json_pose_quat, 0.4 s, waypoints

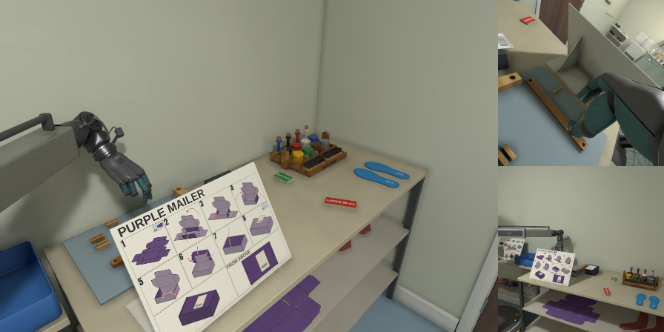R 444 -611 185, 2 -11 -99, -96 -30 1, 47, tips 15 16 122, 23 79 123, 6 77 123, -9 32 78, -18 33 70. Base. Camera -347 -309 675, 65 -60 -46, -69 -73 -2
{"arm": {"position": [0.444, -0.611, 0.185], "rotation": [0.038, 0.804, -0.592, 0.042], "gripper": 0.047, "thumb": [0.015, 0.016, 0.122], "index": [0.023, 0.079, 0.123], "middle": [0.006, 0.077, 0.123], "ring": [-0.009, 0.032, 0.078], "little": [-0.018, 0.033, 0.070]}, "base": [0.000, 0.000, 0.000]}

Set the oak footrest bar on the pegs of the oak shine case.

{"arm": {"position": [0.422, -0.637, 0.098], "rotation": [0.047, 0.728, -0.682, 0.048], "gripper": 0.041, "thumb": [0.015, 0.017, 0.122], "index": [0.023, 0.075, 0.123], "middle": [0.007, 0.075, 0.123], "ring": [-0.009, 0.032, 0.077], "little": [-0.018, 0.033, 0.071]}}
